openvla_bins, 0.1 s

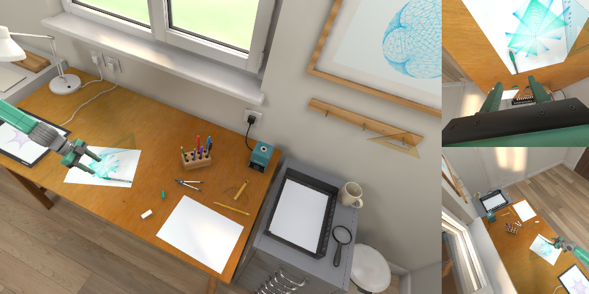R -534 79 1117, 57 56 60, 11 -78 62, 54. Base. Camera 1826, 8 -61 -79

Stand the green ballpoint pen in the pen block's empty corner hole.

133 136 137 128 128 128 80 128 128 128
